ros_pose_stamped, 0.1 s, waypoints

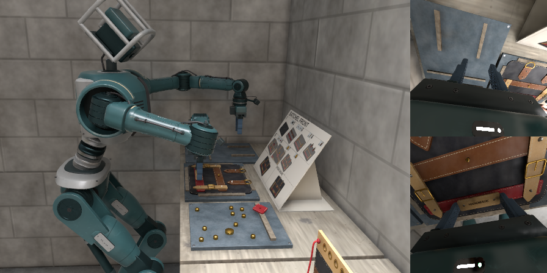R 350 -1 28, -1 0 -100, 1 -100 0, 91. L 548 279 129, 0 -1 -100, 0 -100 1, 48. Base. Camera 289 -1296 539, 6 96 -27, 100 -6 2
right_pose: {position: {x: 0.3498, y: -0.0014, z: 0.0279}, orientation: {x: -1.000, y: -0.005, z: 0.004, w: 0.001}}
right_gripper: {position: 0.0913}
left_pose: {position: {x: 0.5484, y: 0.2793, z: 0.1288}, orientation: {x: 1.000, y: -0.002, z: 0.000, w: 0.003}}
left_gripper: {position: 0.0482}
base: {forward: 0.0000, left: 0.0000, turn_left: 0.000}

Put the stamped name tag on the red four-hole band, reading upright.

right_pose: {position: {x: 0.3497, y: -0.0013, z: 0.0243}, orientation: {x: -1.000, y: -0.005, z: 0.004, w: 0.001}}
right_gripper: {position: 0.0820}
left_pose: {position: {x: 0.5478, y: 0.2786, z: 0.1280}, orientation: {x: 1.000, y: -0.001, z: -0.002, w: 0.003}}
base: {forward: 0.0001, left: 0.0000, turn_left: 0.000}
